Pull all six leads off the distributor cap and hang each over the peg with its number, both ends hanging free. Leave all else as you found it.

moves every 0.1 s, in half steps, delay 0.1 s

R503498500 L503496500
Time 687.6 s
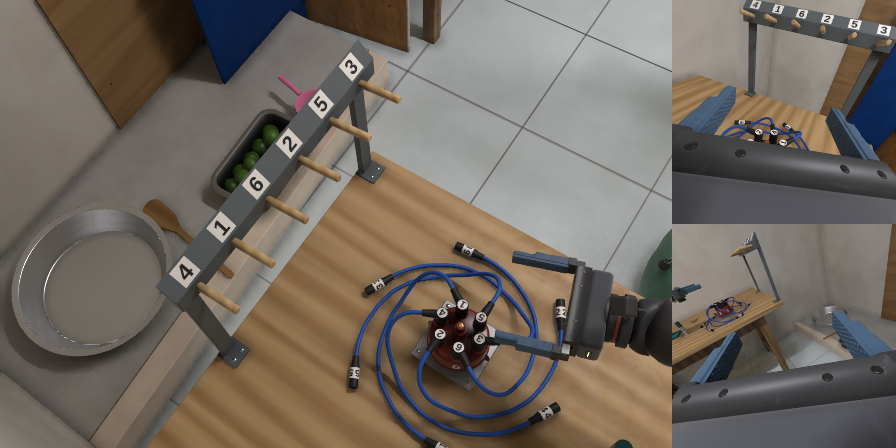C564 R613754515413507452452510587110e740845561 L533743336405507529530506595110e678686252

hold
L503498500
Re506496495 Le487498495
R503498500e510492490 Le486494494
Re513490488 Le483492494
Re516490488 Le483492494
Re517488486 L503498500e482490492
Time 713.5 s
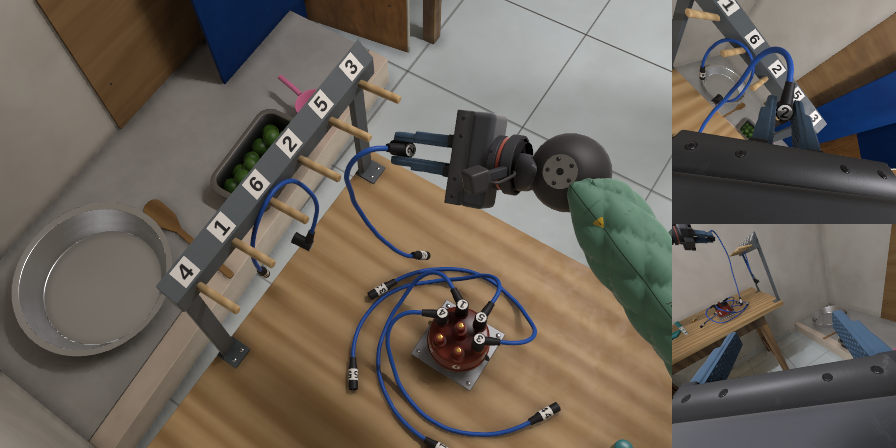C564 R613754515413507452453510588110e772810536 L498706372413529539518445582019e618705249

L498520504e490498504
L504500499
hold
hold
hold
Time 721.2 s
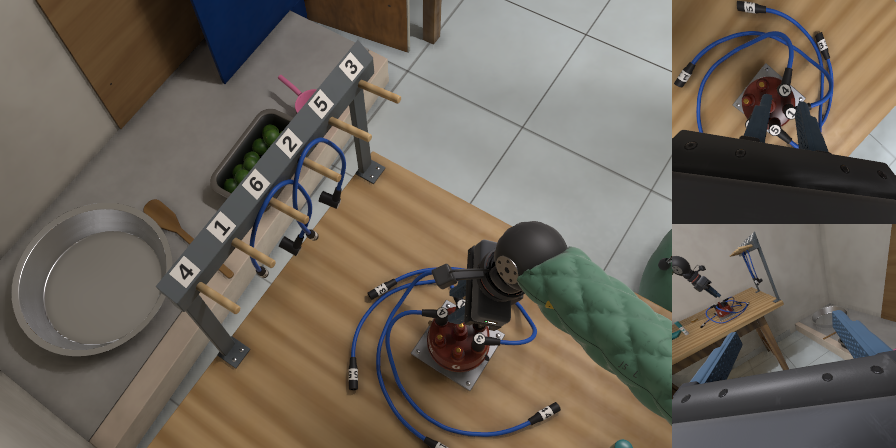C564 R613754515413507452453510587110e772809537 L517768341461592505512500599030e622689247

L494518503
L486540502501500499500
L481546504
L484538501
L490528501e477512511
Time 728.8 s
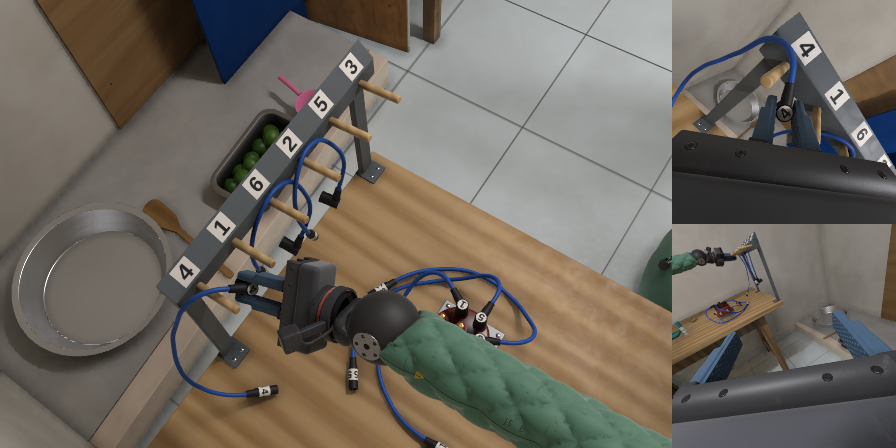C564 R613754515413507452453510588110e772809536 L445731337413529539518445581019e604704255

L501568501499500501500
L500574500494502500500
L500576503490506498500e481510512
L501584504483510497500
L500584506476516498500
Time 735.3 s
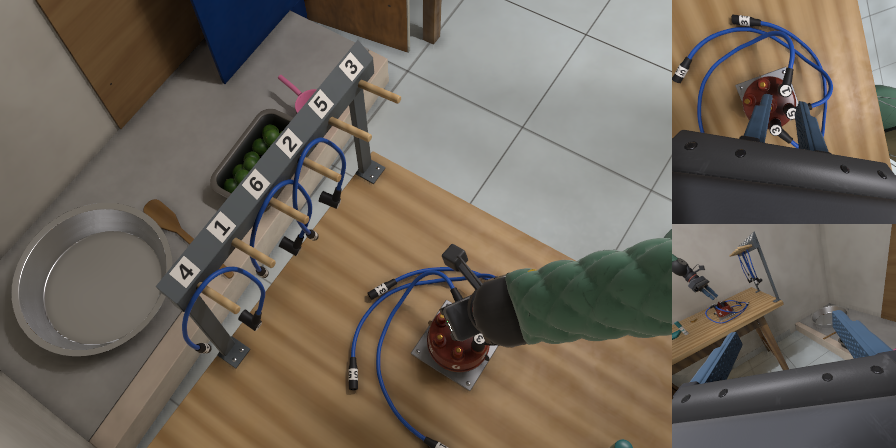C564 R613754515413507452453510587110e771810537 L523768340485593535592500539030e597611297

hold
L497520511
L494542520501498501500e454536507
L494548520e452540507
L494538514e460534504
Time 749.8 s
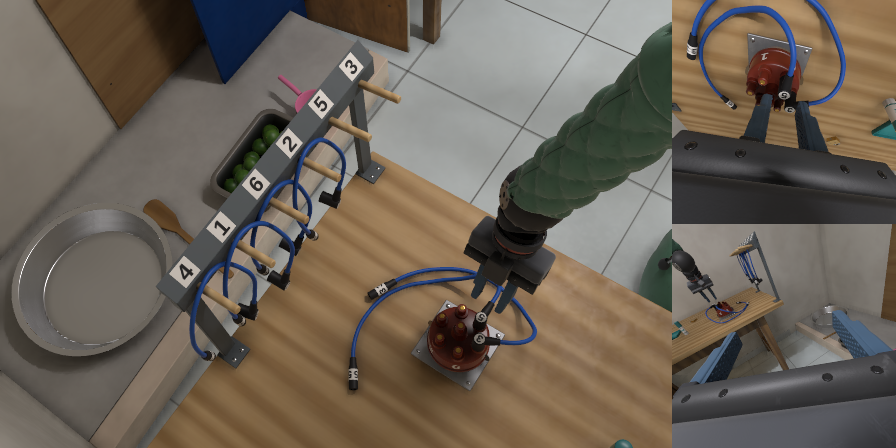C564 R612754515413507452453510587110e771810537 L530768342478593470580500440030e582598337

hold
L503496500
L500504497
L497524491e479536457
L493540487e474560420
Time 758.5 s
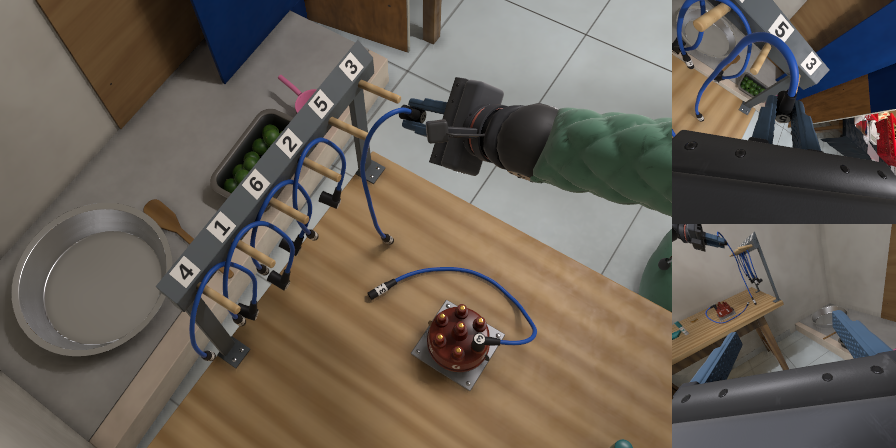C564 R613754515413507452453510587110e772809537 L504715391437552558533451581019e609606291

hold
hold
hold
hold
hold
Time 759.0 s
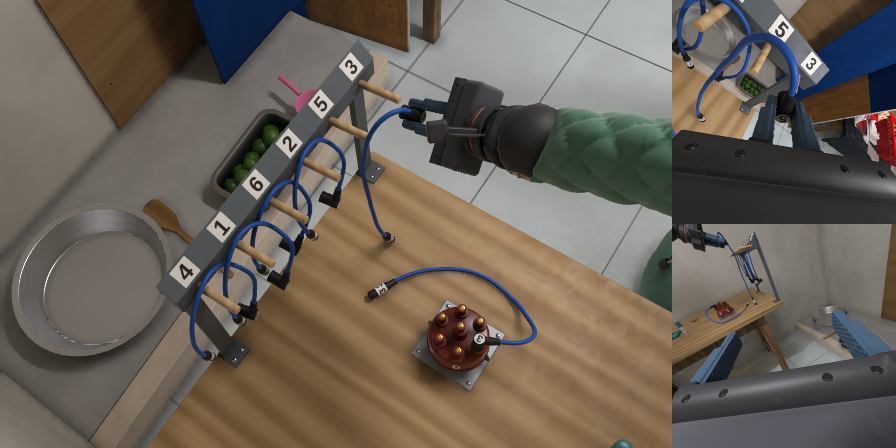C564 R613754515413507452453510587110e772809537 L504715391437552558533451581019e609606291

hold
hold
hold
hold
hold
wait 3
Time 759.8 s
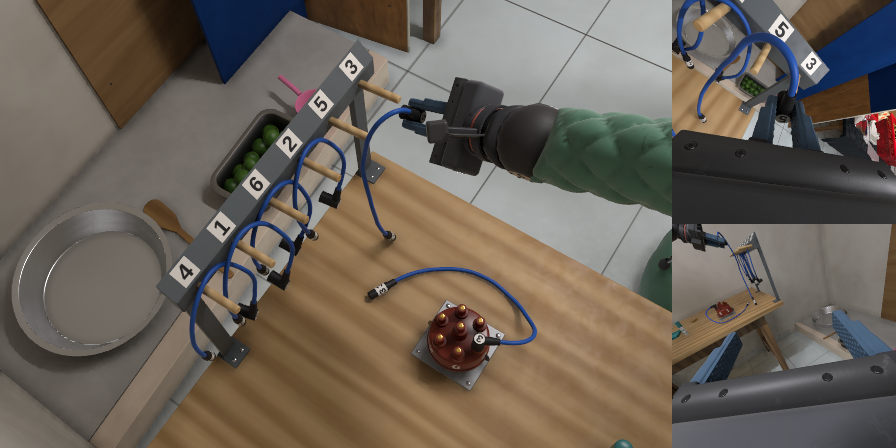C564 R613754515413507452453510587110e772809537 L504715391437552558533451581019e609606291

hold
hold
hold
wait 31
L500498503
L481502515
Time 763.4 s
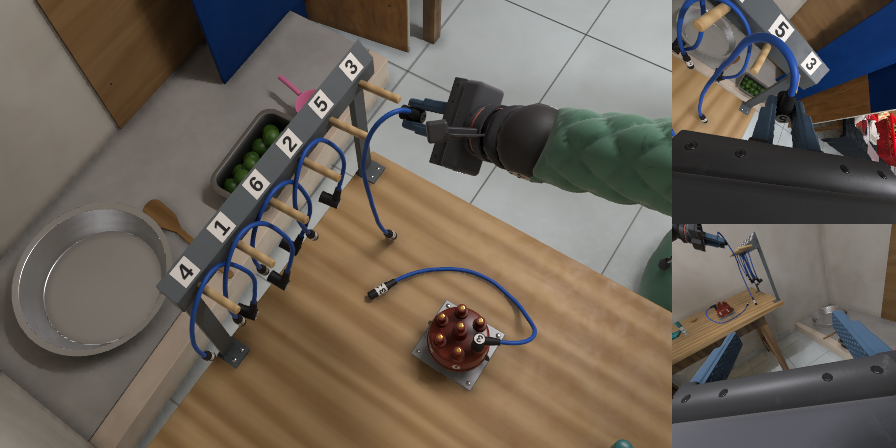C564 R613754515413507452453510587110e772809537 L504715391437552558533451581019e609606291

L461506526
L449510531
L452512531499500501500
L464522526
L474536519
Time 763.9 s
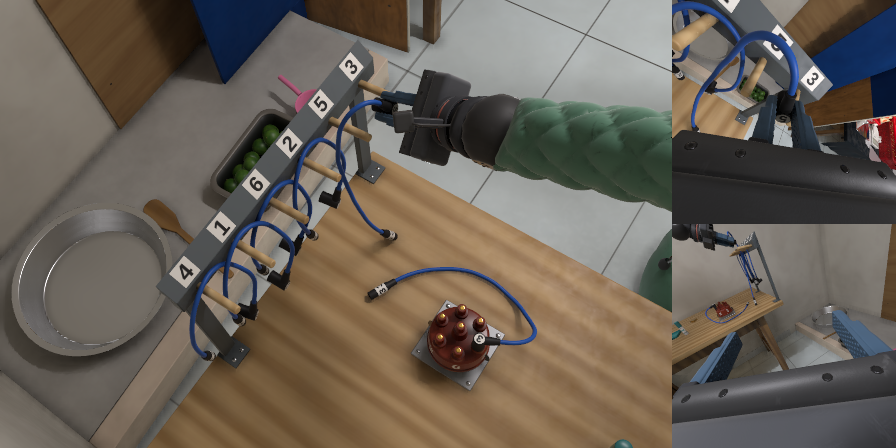C564 R612754516413507452453510587110e771809537 L493718398437553557533452581019e598609297

L487552509
L496562504
L501568501
L501566501
L501568501
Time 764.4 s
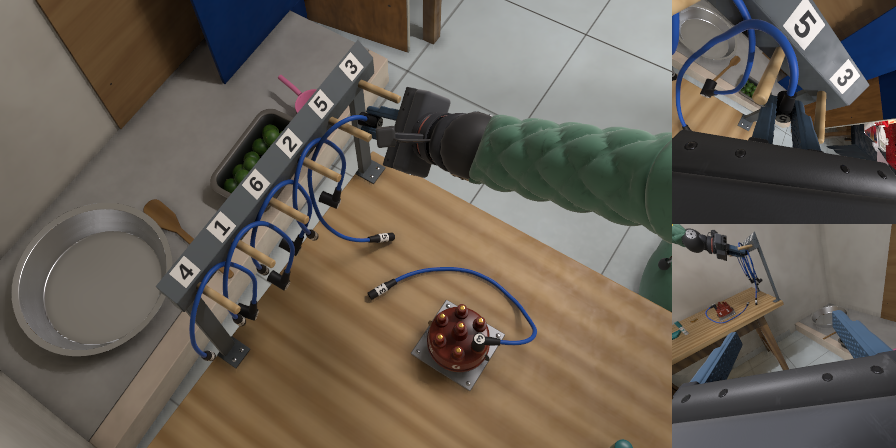C564 R613754515413507452453510588110e772809537 L489733401437553557534452581019e586618300

L501568501
L500576503496502504500
L497582503490502507500
L497584506488504508500
L497586506488504511500e439550546
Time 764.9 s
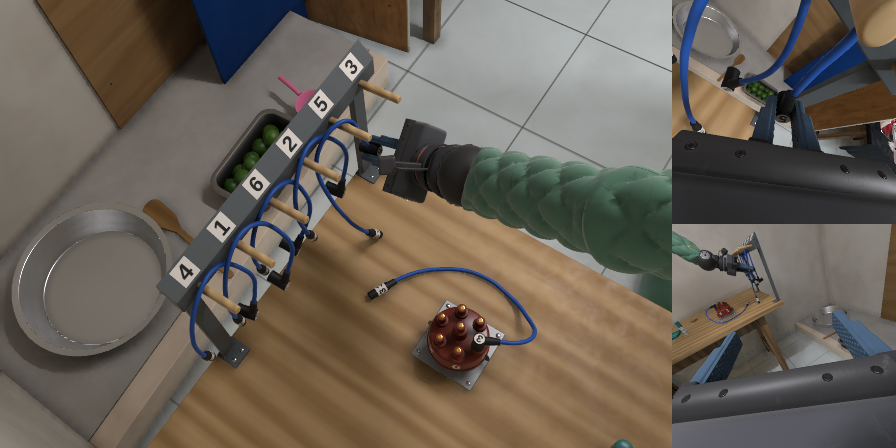C564 R613754515413507452453510588110e772809537 L488754401436552556536456582019e573631303

L497588503487504512500
L497584506487504512500
L498586504487504512500
L497580503487502512517e446552556
L500546503e463530548
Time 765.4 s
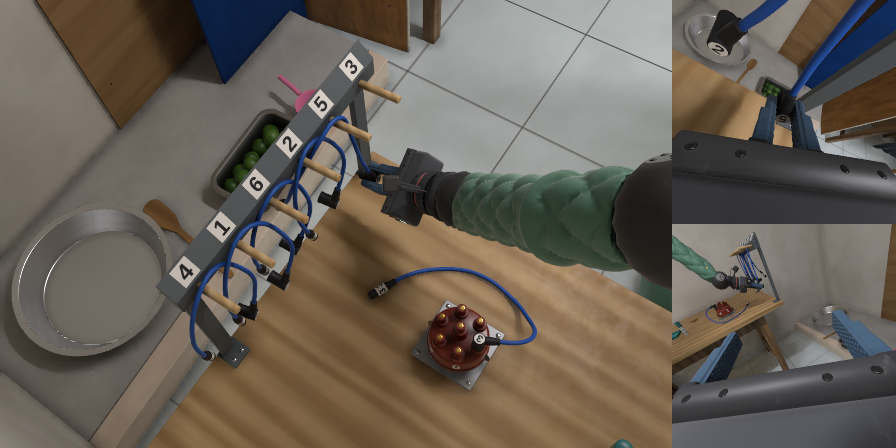C564 R613754516413507452453510588110e772810537 L486779403432552552543470585019e559645314

L503512503496500501500e484512523
L503494500e494506508
Le496506504
R503498500
Le494506508
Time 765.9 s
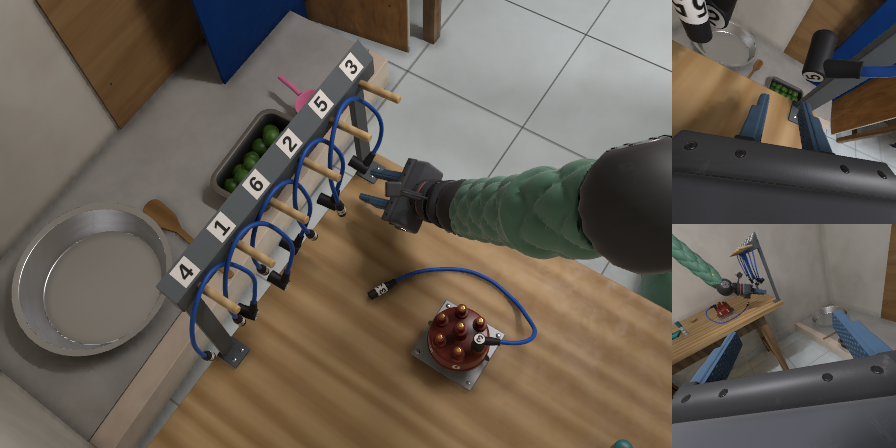C564 R613754516413507452453510588110e772809537 L485785403431552550544475586036e555648319

hold
hold
hold
hold
hold
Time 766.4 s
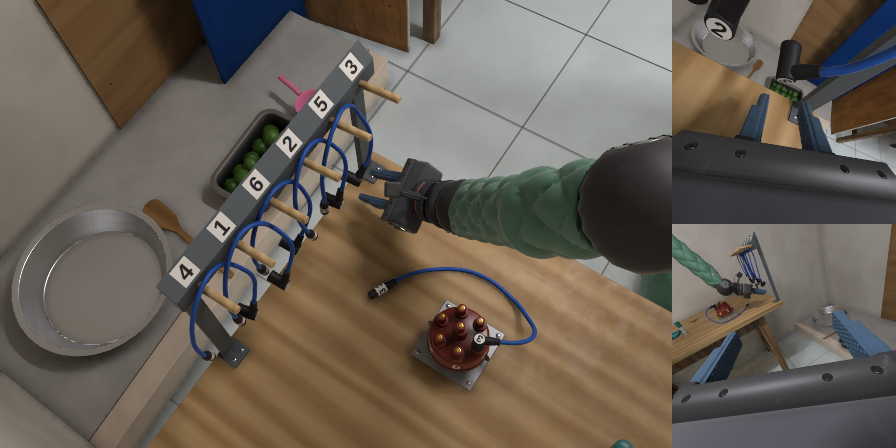C564 R613754516413507452453510587110e772810537 L485785403431552550544475586036e555647319

L504494499
hold
hold
hold
hold
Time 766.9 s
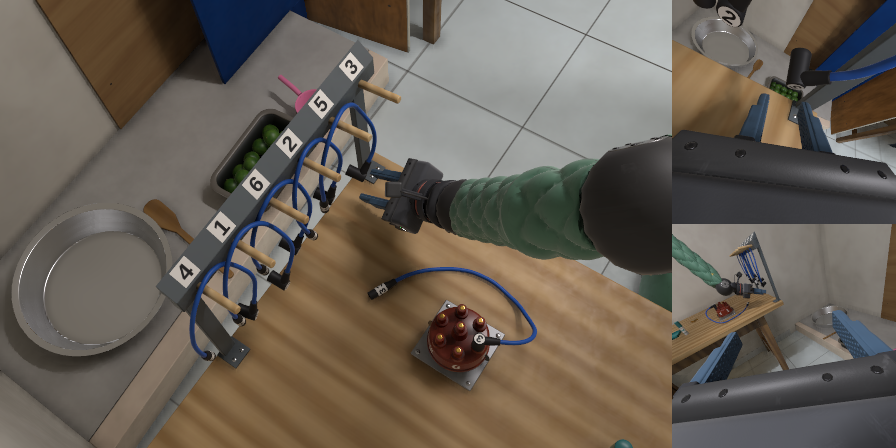C564 R613754515413507452453510587110e772810537 L486785403431552550544475586036e555647319

hold
hold
hold
hold
hold
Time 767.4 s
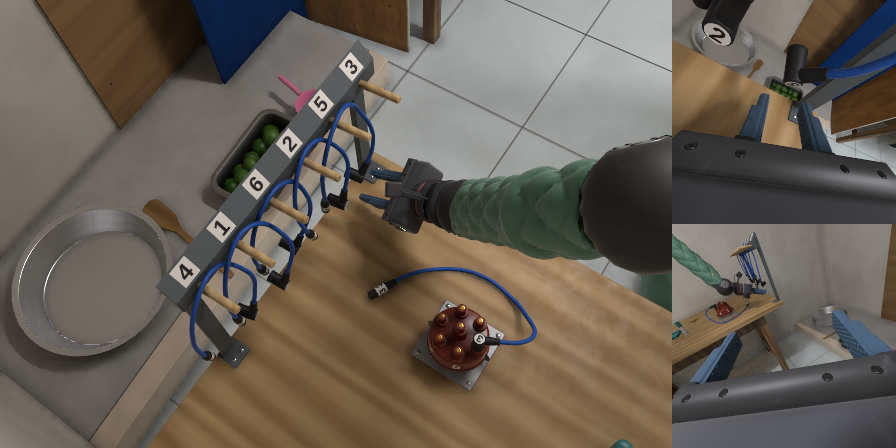C564 R613754515413507452453510587110e772810537 L485785403431552550544475586036e555647319

hold
hold
hold
hold
hold
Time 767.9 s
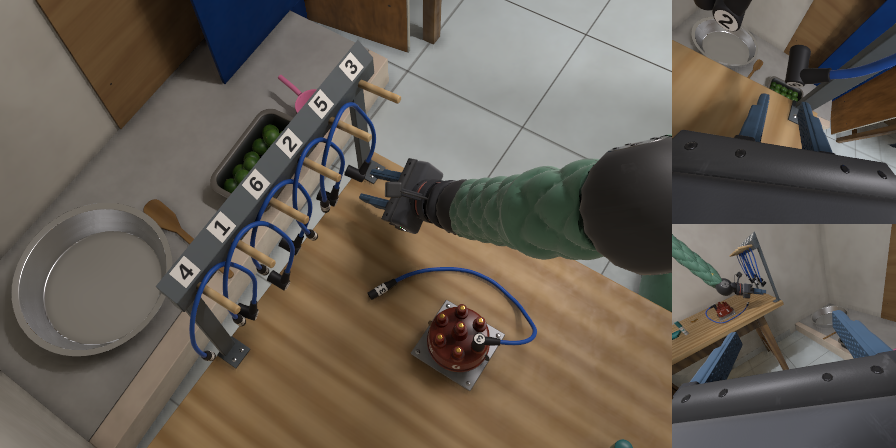C564 R613754515413507452453510587110e772810537 L485785403431552550544475586036e555647319

hold
hold
hold
hold
hold
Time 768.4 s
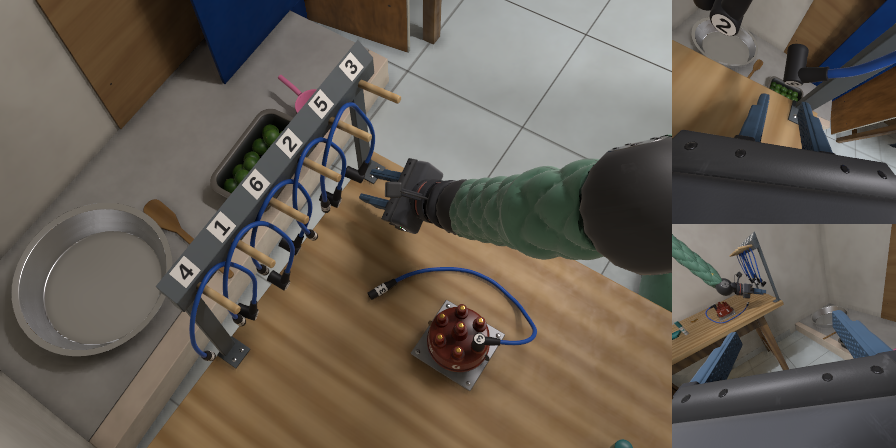C564 R613754515413507452453510587110e772810537 L485785403431552550544475586036e555647319

L528476480499502501500e513486485
L552458462497504503500e531464471
L552456462491514505500e532458478
L536470474483524508500
L528478480477528511500
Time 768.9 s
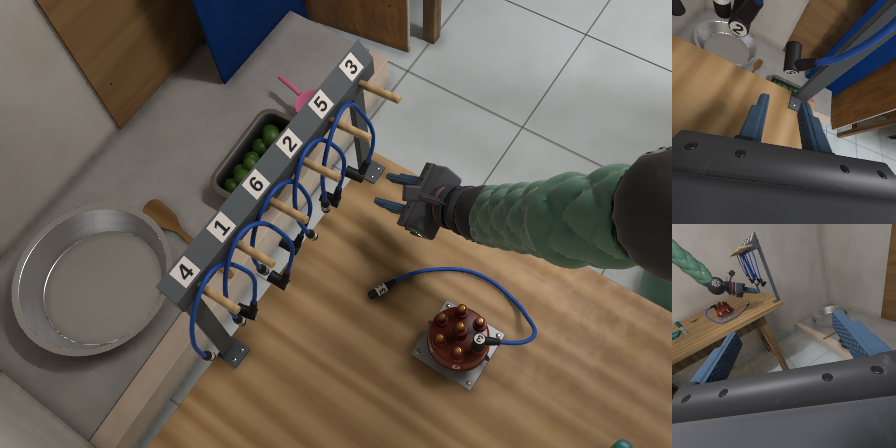C564 R613754515413507452453510588110e772810537 L493779397433552552549479585036e561640314

L522480480477530511500
L521478478478530512500
R504496499 L522476474478530512500e518470499
L522476474477528511500
L522476477478528509500
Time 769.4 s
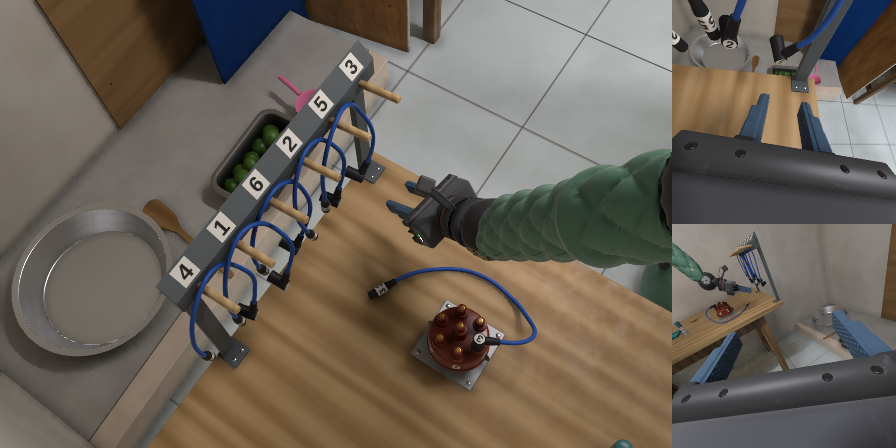C564 R612754515413507452453510587110e772810537 L499774391442557558572501570036e568630313

L519476477478530509500
L519478474477530511500e520478492
L519480474478528512500e517476501
L521480475478528512500e517476501
L521478475478528509500e518476502
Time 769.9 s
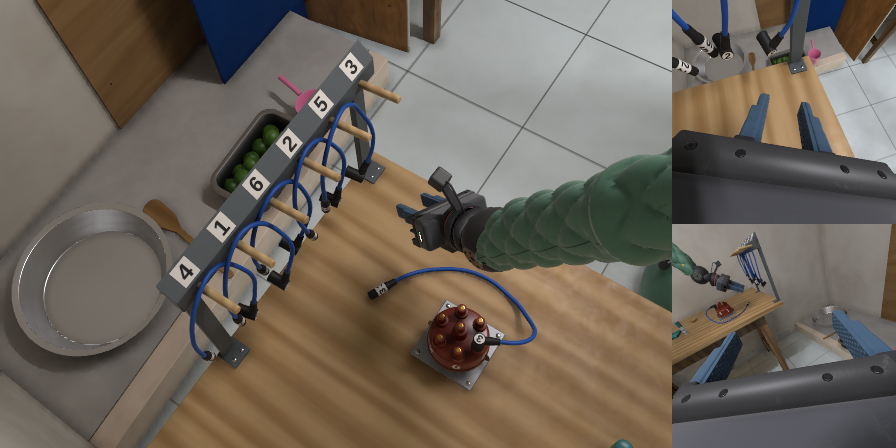C564 R613754515413507452453510588110e772809537 L504769384452565559586522546036e575621311

L521478472478530509500e515472510
L521482472480530511500
L521484472477530511500e512478513
L522486471477528511500e515480508
L521486470480528511500e508476523
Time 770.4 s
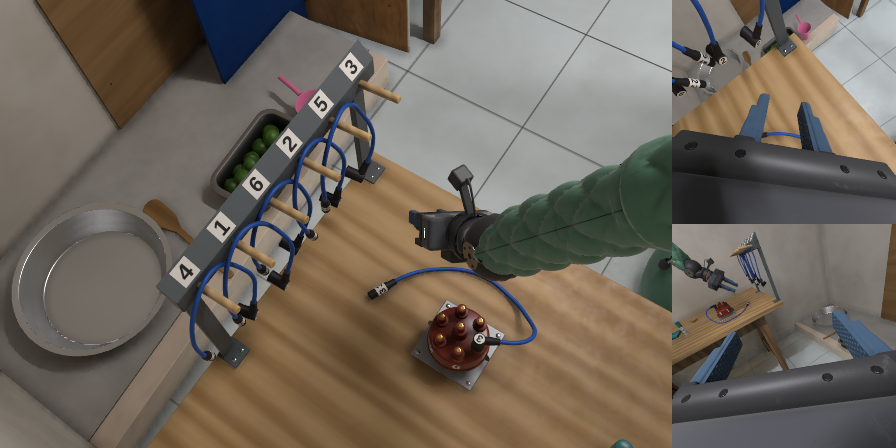C564 R613754515413507452453510587110e772809537 L509764376462573557592537514036e581612313

L522488468477530511500e506478521
L521490470477530511500e506478521
L521492467480528511500e502478534
L522494465477528511500
L522496468477528511500
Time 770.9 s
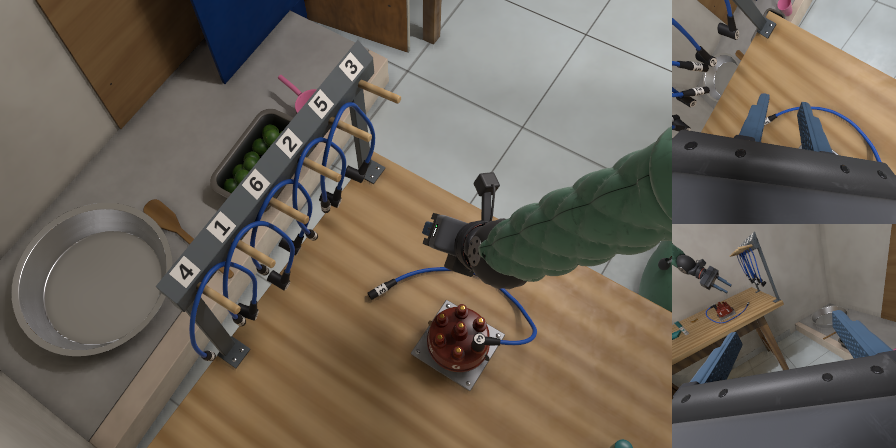C564 R613754515413507452453510587110e772810537 L514762367469580551587546481036e585606317

L521496467478528512500
L521498467480528511500
L521498464477530511497
L520498465477528511500
L521498467477528511500
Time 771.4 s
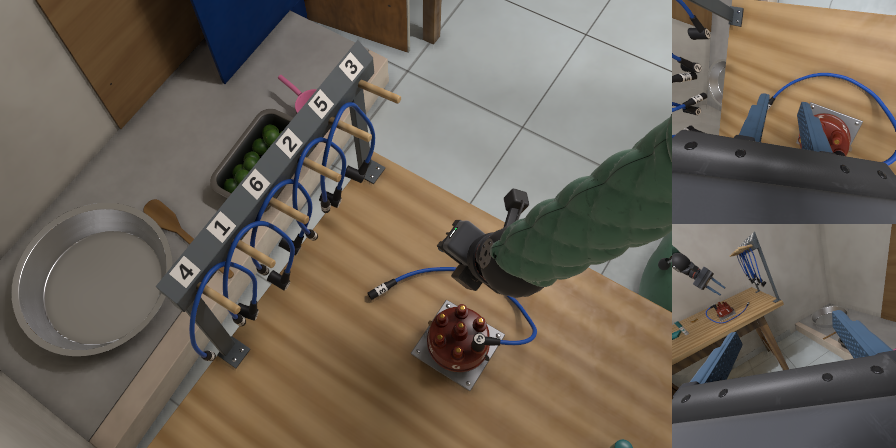C564 R613754515413507452453510588110e772810537 L519762358473587541572547449034e588600323

L521498467478528509500
L521498464477528511500
L520498465477530511500
L521498464480530511500
L521498464478528512500
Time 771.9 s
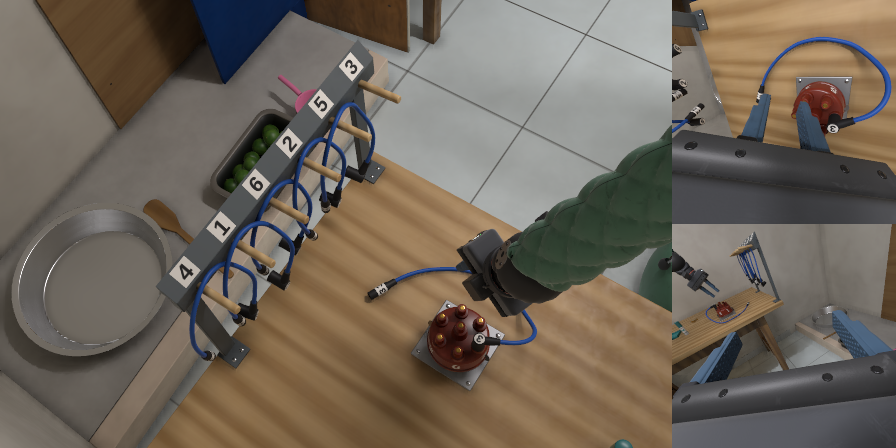C564 R613754515413507452453510587110e772810537 L524762349474592530550539423033e591597324

L520496465477528511500
L520496465477528511500
L519496468477530511500
L518498467477528511500
L518498464477528511497
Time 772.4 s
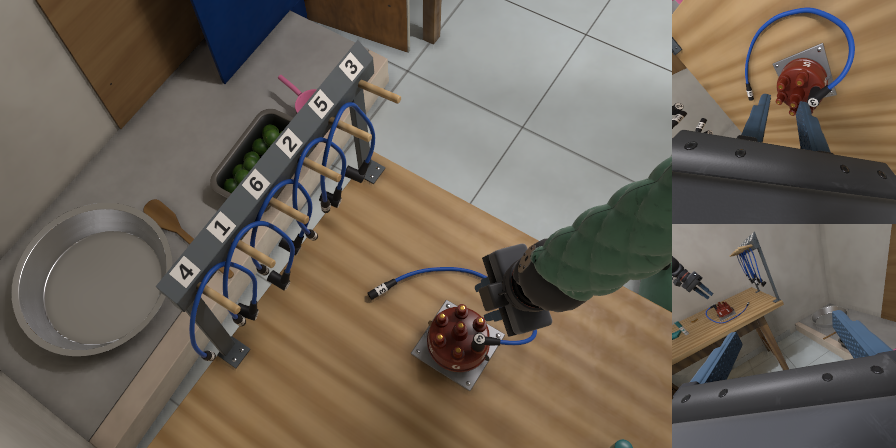C564 R613754515413507452453510587110e772810537 L529763339471594518522525406033e596595319

L518500464478530512500
L515502467480528511500e511512465
L505514476480526511500e500526459
L496524487481524509500e487538457
L496518496488514505500e484528474
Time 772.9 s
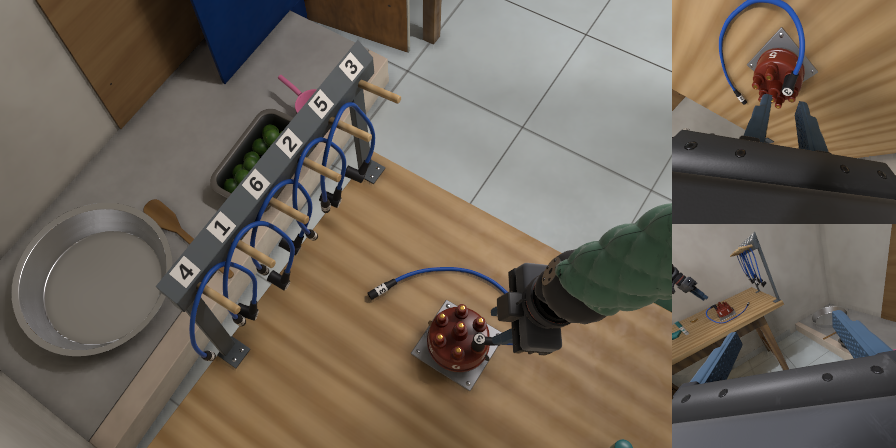C564 R613754515413507452453510587110e772809537 L532764330464593508495506400030e601598309

L500502500496504501500e490510495
Le493504504
hold
L503500500
L494522503
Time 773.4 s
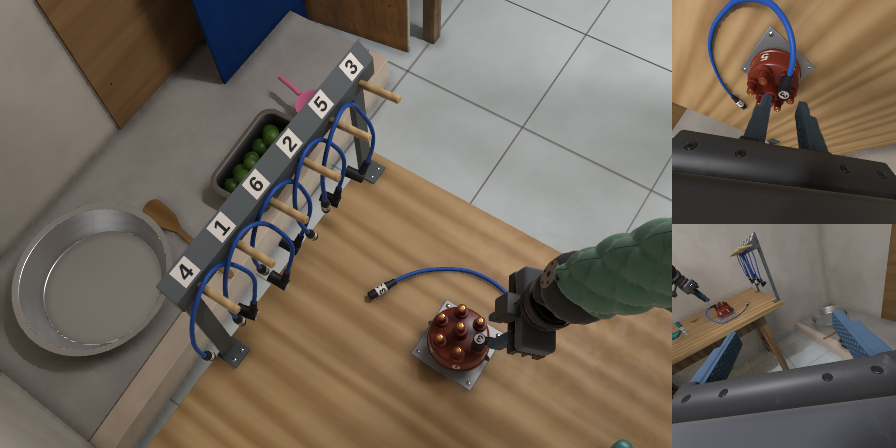C564 R613754516413507452453510587110e772809537 L531767330463593505488500401030e600601305

L484542504499500501500e469556464
L483548502e467560459
L486540502e468550475
L491528503e472538485
L494518503e479528492
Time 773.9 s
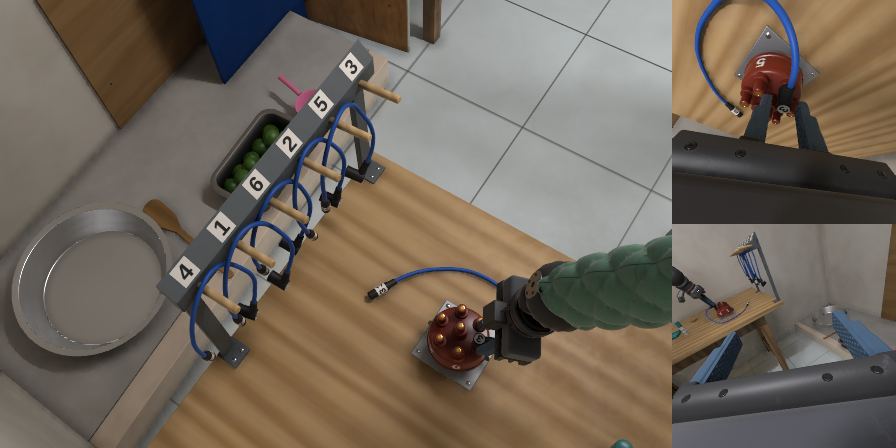C564 R612754515413507452453510588110e771809537 L527777330463593504488500401030e594613297

L497508503e483518497
L501506501e484514501
L500500500
hold
hold
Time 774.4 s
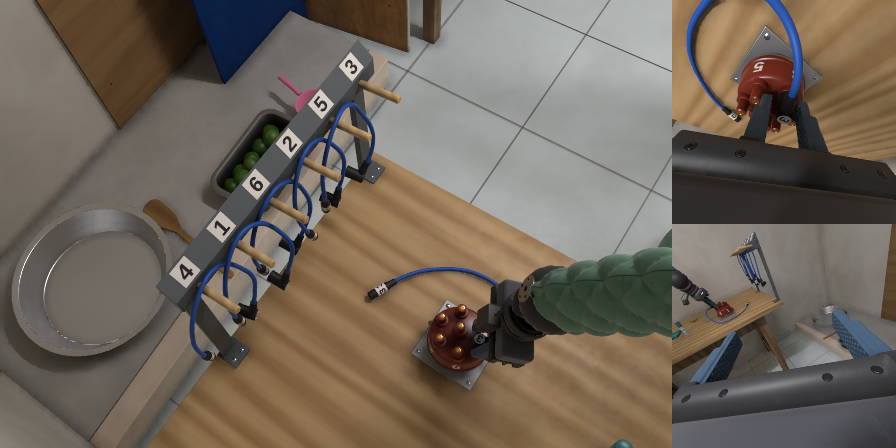C564 R613754515413507452453510587110e772809537 L526781331462593504488500401030e592617295

L503496500500500500470
hold
hold
hold
hold
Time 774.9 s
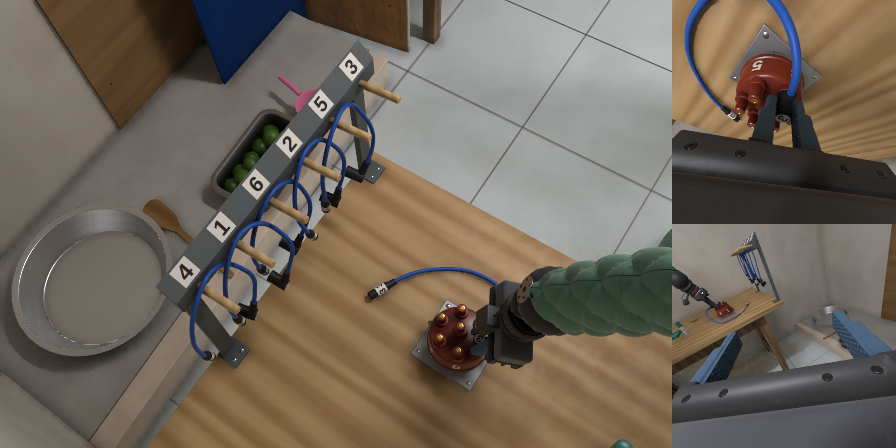C564 R613754515413507452453510587110e772809537 L525781330463593504488499401019e592616295

hold
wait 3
L504496502501500501500e502512487
Le506518478
L504496502e506518478
Le505518476
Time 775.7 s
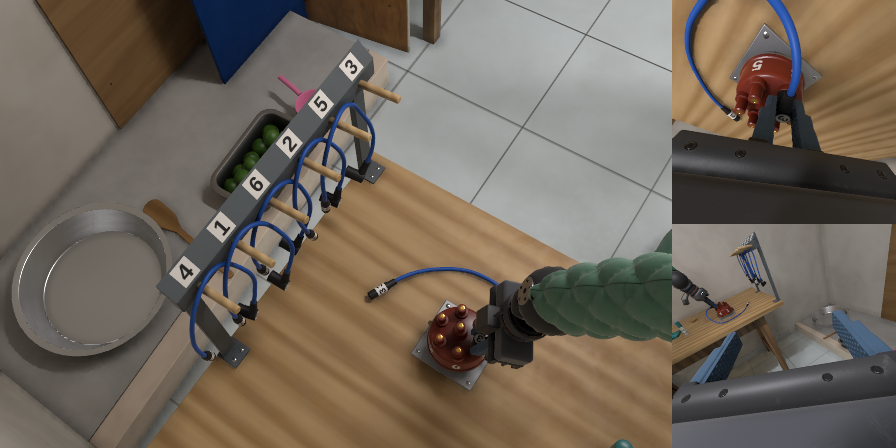C564 R613754515413507452453510588110e772810537 L525781330462593504488500401019e593618293

L503496503e505520476
Le507522475
Le508522476
Le508524473
Le509524472
